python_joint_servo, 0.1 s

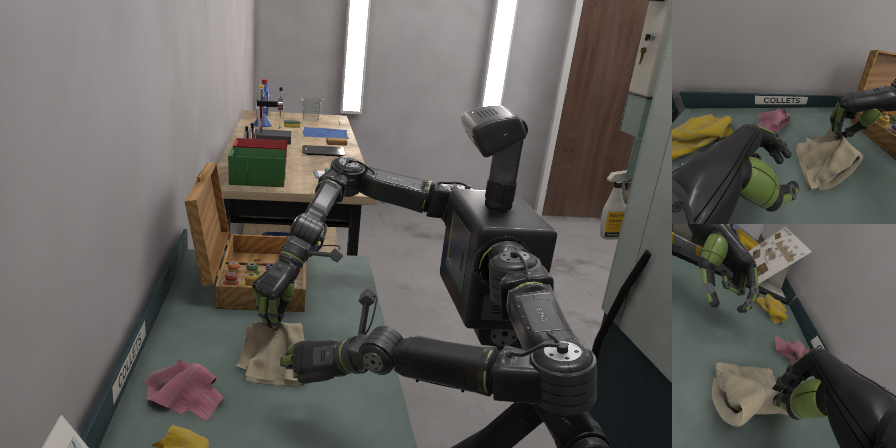R joints 100 17 -104 91 -103 40 -147, 517 84 101, 6 7 -100, 62 78 9, 0, tips 15 39 125, 23 50 125, 6 49 126, -10 43 56, -22 42 51. L joints 79 88 -91 121 -88 22 -134, 443 250 112, 8 -70 -70, -100 -6 -6, 32, tips 15 -23 124, 24 -71 125, 6 -70 125, -10 -41 66, -21 -40 59. Torso joints 397. Base. Camera 484 1286 792, -7 -93 -35, -100 5 7
right.servo_j([1.744, 0.288, -1.824, 1.596, -1.797, 0.701, -2.563])
right.gripper.move(0.000)
right.move_thumb(0.015, 0.039, 0.125)
right.move_index(0.023, 0.050, 0.125)
right.move_middle(0.006, 0.049, 0.126)
right.move_ring(-0.010, 0.043, 0.056)
right.move_little(-0.022, 0.042, 0.051)
left.servo_j([1.380, 1.533, -1.595, 2.119, -1.530, 0.382, -2.347])
left.gripper.move(0.032)
left.move_thumb(0.015, -0.023, 0.124)
left.move_index(0.024, -0.071, 0.125)
left.move_middle(0.006, -0.070, 0.125)
left.move_ring(-0.010, -0.041, 0.066)
left.move_little(-0.021, -0.040, 0.059)
torso.move(0.397)
base.move(0.000, 0.000, 0.000)

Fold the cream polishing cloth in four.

right.servo_j([1.778, 0.276, -1.805, 1.591, -1.774, 0.739, -2.538])
right.move_thumb(0.019, 0.075, 0.107)
right.move_index(0.019, 0.035, 0.118)
right.move_middle(0.004, 0.032, 0.115)
right.move_ring(-0.011, 0.043, 0.056)
right.move_little(-0.021, 0.041, 0.052)
left.gripper.move(0.033)
left.move_thumb(0.015, -0.022, 0.124)
left.move_index(0.023, -0.072, 0.125)
left.move_middle(0.006, -0.071, 0.125)
left.move_ring(-0.010, -0.041, 0.065)
left.move_little(-0.021, -0.040, 0.058)
